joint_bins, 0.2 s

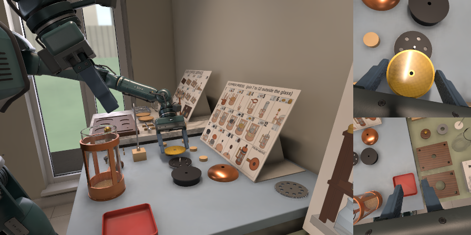R joints 133 82 -114 140 -93 84 58, 362 -290 308, 44 0 -90, 1 -100 0, 34. L joints 72 26 -94 57 -67 57 -71, 573 103 47, 0 -52 -86, -100 -1 0, 85. Torso joints 436. Base. Camera 367 -678 367, 26 93 -24, 96 -29 -6

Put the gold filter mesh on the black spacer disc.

128 128 128 128 128 128 128 80 127 117 127 123 126 125 133 188 128 128 128 128
